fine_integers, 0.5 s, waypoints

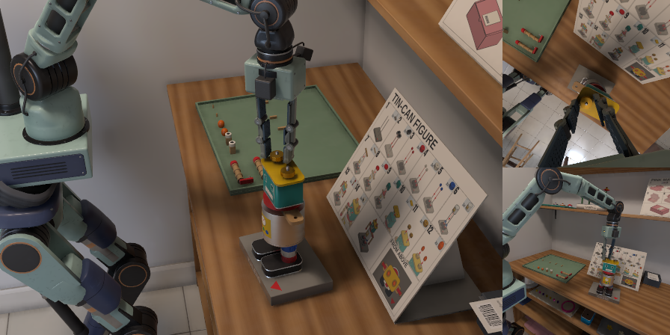R 467 -358 269, 0 0 -100, 79 -62 0, 35. Base. Camera 222 -1551 1012, 14 83 -54, 98 -18 -4
46719,-35825,26902,28211,13765,-1,3458,0,0,0

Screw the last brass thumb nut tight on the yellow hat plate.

46706,-35847,26921,17600,25995,8,3461,-11,7,-3
